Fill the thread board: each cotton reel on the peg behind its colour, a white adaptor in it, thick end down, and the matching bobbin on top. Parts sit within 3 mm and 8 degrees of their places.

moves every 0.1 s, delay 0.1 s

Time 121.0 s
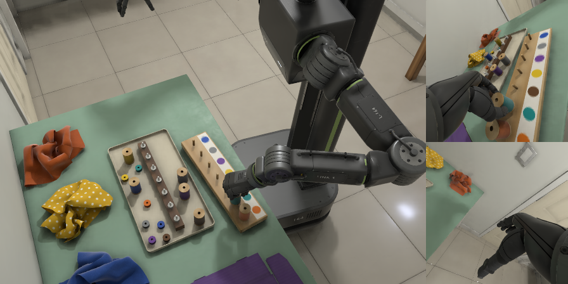C552 R440701547500600500404500471080t513490603i518589604m503590605r489590602l476588586e508640611 L517744400500600500599500487015t513480604i513443605m506462552r492464547l482465543e614696394

L501506501
L501506501
L501506501
hold
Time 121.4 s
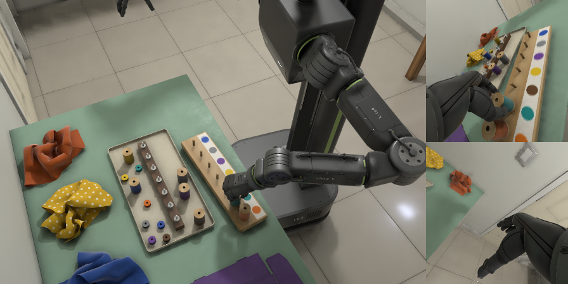C552 R440701547500600500404500471080t513490603i518589604m503590605r489590602l476588586e508640611 L518746400500600500599500487015t513480604i513443605m506462552r492464547l482465543e614695394

hold
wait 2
L501500500500498500500t501489497i501511497
L500500500500497500500t500497500i500503500
L500500500500497500500t500501500i500499500e502505501
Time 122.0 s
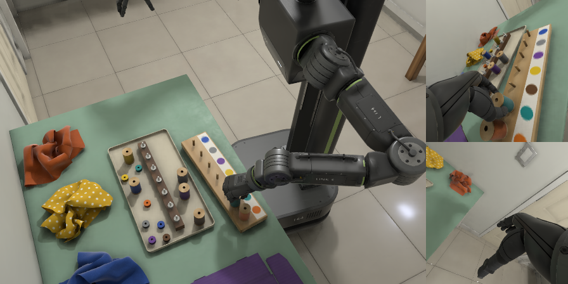C552 R440701547500600500404500471080t513490603i518589604m503590605r489590602l476588586e508640611 L518746400500600500599500488016t513481604i513443605m506462552r492464547l482465543e614695394

L501500501500497500500t500501500i500499500e501504501
L501499501500497500500t500501500i500498500
L501498501500497500500t500502500i500498500
L501494501t500506500i500492500m500501502r500500501l500500501
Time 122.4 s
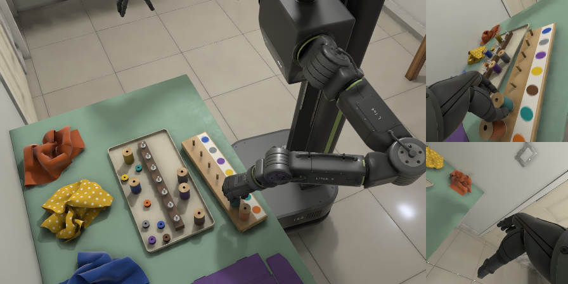C552 R440701547500600500404500471080t513490603i518589604m503590605r489590602l476588586e508640611 L518746400500600500600500491019t513483604i513440605m506462552r492464547l482465543e615697394

L500488500500498501500t500507500i500491500m500501506r500503503l500501504
L497480499500496501500i500493500m500502506r500501505
L492475496500493500500m500501506r500501503
L479476490500491500500m500500505r500500502l501502503
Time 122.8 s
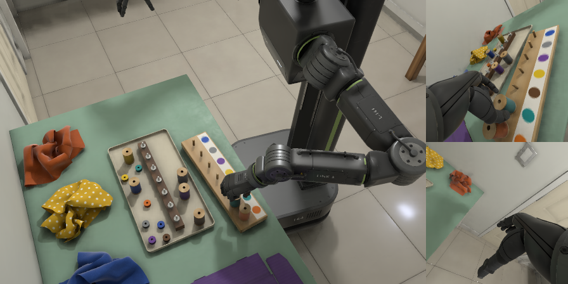C552 R440701547500600500404500471080t513490603i518589604m503590605r489590602l476588586e508640611 L517742400500600500600500495029t513489604i513432605m506463558r492466551l482466546e614696394

L466482484500490500500r500499503l501501503
L456492480500490500500r500500503
L453500478499490500500
L458509481499490500500r499500502l500500501
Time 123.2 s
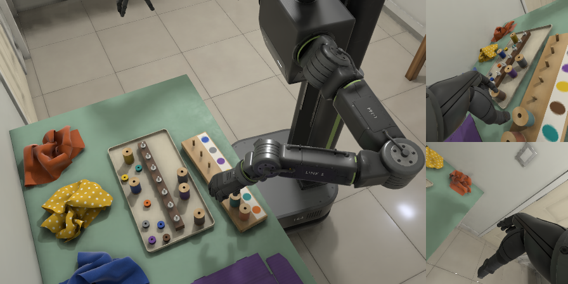C552 R440701547500600500404500471080t513490603i518589604m503590605r489590602l476588586e508640611 L503737393501600501600499508030t513490604i513432605m506463562r492466554l482467549e601689387

L465516484499490501500
L477520490499491501500r500500501
L487520494499492501500
L494516498
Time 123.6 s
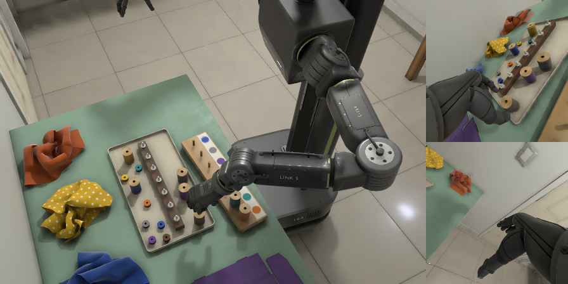C552 R440701547500600500404500471080t513490603i518589604m503590605r489590602l476588586e508640611 L494742389501600500598499518030t513490604i513432605m506463562r492466555l482467550e590684384

L498510499500497501500
L500505500
hold
hold
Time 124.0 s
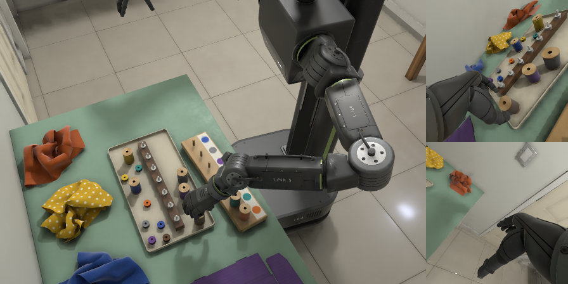C552 R440701547500600500404500471080t513490603i518589604m503590605r489590602l476588586e508640611 L493746388500600500598500521030t513490604i513432605m506463562r492466555l482467550e588684384

hold
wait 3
L501507501t500495500i500505500
L501514501
L500517501t500495500i500505500
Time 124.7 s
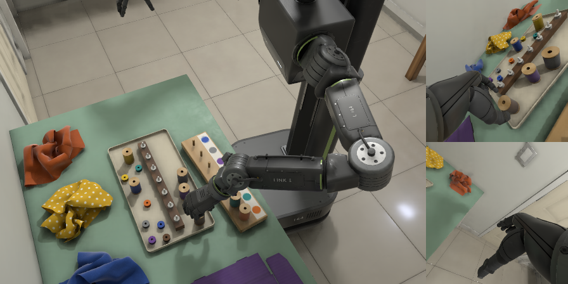C552 R440701547500600500404500471080t513490603i518589604m503590605r489590602l476588586e508640611 L493747388500600500598500521027t513488604i513434605m506463562r492466555l482467550e588684384

L500513500t500496500i500505500
L501507500t500496500i500506500
Lt500496500
L501500501t500496500i500506500
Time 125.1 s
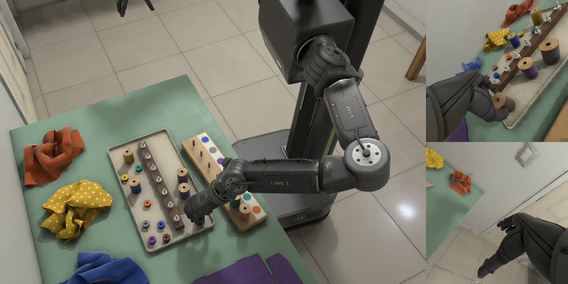C552 R440701547500600500404500471080t513490603i518589604m503590605r489590602l476588586e508640611 L493751388500600500598500521019t513483604i513440606m506463562r492466555l482467550e587684384

Lt500496500i500506500
L501496501500502500500t500498500i500504499
L502492502500504500500t500491498i501510497m500500499r500500499l500500499
L506487507499508500500t501484496i502516495m500500497r500500497l500500498
